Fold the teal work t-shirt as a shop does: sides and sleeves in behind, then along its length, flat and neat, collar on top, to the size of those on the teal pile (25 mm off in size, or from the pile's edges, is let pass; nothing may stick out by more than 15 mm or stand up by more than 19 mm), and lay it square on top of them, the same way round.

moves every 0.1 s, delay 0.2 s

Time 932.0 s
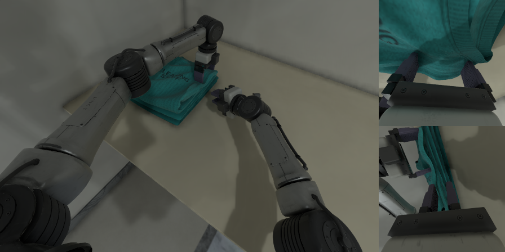C554 R526616368449541576522591466021e555593251 L518619403498600496552504586094e460577349 E549554

hold
L501498500
L501493500
L500486501
L499480501501501500490
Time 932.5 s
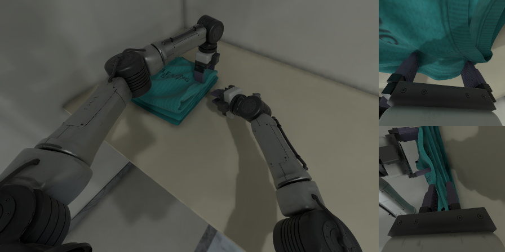C554 R526616368449541576522591466021e555593251 L518619403498600496552505586094e460577349 E549554

L497474501502501499490
L494471501502500499487
L489470501501500499500
L486472502501500499493
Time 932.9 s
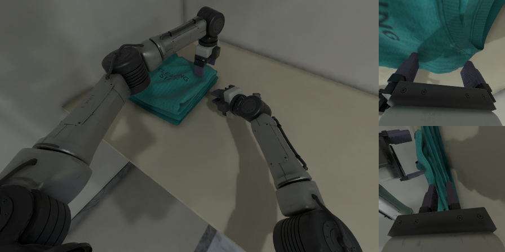C554 R526616368449541576522591466021e555593251 L517611403498600498552503585089e459574349 E549554

L483475503502500499500
L481481503502500499495
L479485505503500498500
L478489507503500498496
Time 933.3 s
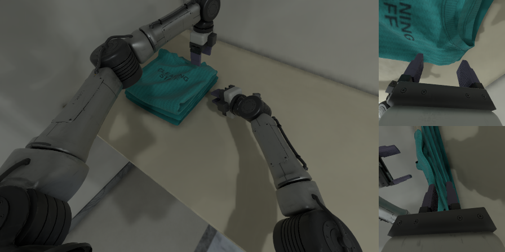C554 R526616368449541576522591466021e555593251 L512600404500600500552500585074e453569350 E549554

L475491510504500498500
L474492511504500498497
L474494511503500498500e477495500
L476497510502500498500e479497499
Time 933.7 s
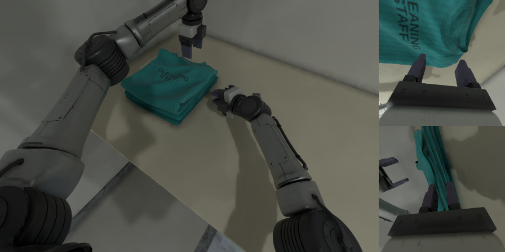C554 R526616368449541576522591466021e555593251 L503594407502600505552495585065e444568351 E549554

L481498509502500499500
L486500506502500499500
L494500503
L497500501500500500497
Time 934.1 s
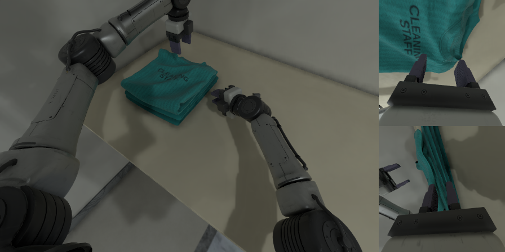C554 R526616368449540576522591466021e555593251 L493593411505600509552490585062e435567351 E549554

L500500501500500500497
hold
L500500500
hold
